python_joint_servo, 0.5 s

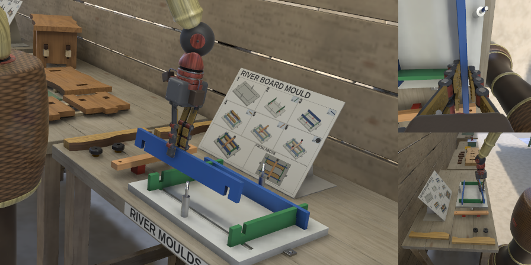R joints 46 21 46 86 -5 33 49, 374 -377 986, -10 3 -99, -99 0 10, 12. Torso joints 418. Base. Camera -473 -1311 1464, 67 67 -32, 73 -67 10
arm.servo_j([0.804, 0.362, 0.796, 1.497, -0.095, 0.578, 0.847])
arm.gripper.move(0.012)
torso.move(0.418)
base.move(0.000, 0.000, 0.000)

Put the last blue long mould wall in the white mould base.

arm.servo_j([0.830, 0.411, 0.791, 1.449, -0.116, 0.579, 0.902])
arm.gripper.move(0.000)
